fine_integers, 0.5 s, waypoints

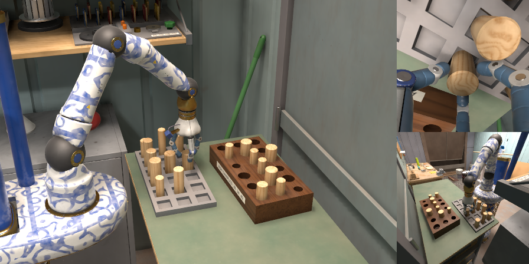R 481 144 72, -1 0 -100, 8 100 0, 41, tips 0 -28 147, 25 15 146, -25 14 146. Base. Camera -35 -1300 989, 32 82 -48, 93 -36 0
48138,14401,7172,-1200,-31324,14,4148,0,-2801,14657,2520,1483,14648,-2510,1448,14629,0,0,0

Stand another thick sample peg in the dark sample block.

48108,14384,6783,-1215,-31349,-5,2113,0,-1934,14416,1629,961,14398,-1620,966,14375,27,4,0
